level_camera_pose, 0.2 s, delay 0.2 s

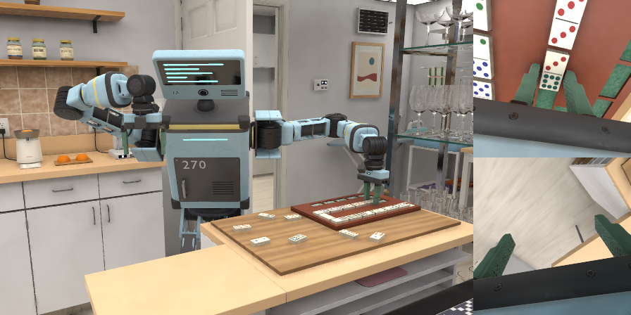R -300 207 1235, 0 100 0, 100 0 -2, 110. L 507 430 1403, 0 100 0, -48 0 88, 34. Base. Camera 470, 0 18 98, 100 1 0
R425552559500600500600500498110 L627608601500600500452500588034 B500500500

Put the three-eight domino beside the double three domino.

L627605601500600500452500588041
